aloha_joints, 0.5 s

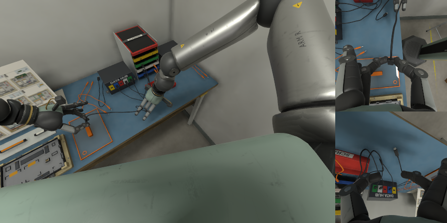R joints 107 18 -126 115 -38 -13 39, 493 14 102, 26 31 -92, -78 62 -1, 40, tips 0 -30 129, 23 103 129, 0 28 131, -23 102 129. L joints 117 94 -114 134 -65 18 151, 379 285 204, 14 -51 -85, -96 -27 0, 8, tips 0 13 143, 23 -87 142, 0 -13 146, -23 -79 145. Torso joints 790. Base. Camera 119 -10 658, 47 -9 -88, -19 -98 0
[2.035, 1.636, -1.987, 2.339, -1.141, 0.309, 2.637, 0.07, 0.000, 0.013, 0.143, 0.023, -0.087, 0.142, 0.000, -0.013, 0.146, -0.023, -0.079, 0.145, 1.871, 0.308, -2.204, 2.003, -0.656, -0.230, 0.686, 0.32, 0.000, -0.030, 0.129, 0.023, 0.103, 0.129, 0.000, 0.028, 0.131, -0.023, 0.102, 0.129, 0.790, 0.000, 0.000, 0.000]

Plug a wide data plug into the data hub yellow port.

[2.036, 1.637, -1.985, 2.337, -1.144, 0.312, 2.636, 0.00, 0.000, -0.022, 0.120, 0.023, -0.089, 0.140, 0.000, 0.038, 0.100, -0.023, -0.079, 0.145, 1.913, 0.465, -2.162, 2.084, -0.723, -0.190, 0.623, 0.32, 0.000, -0.030, 0.129, 0.023, 0.103, 0.128, 0.000, 0.027, 0.130, -0.023, 0.102, 0.129, 0.789, 0.000, 0.000, 0.000]
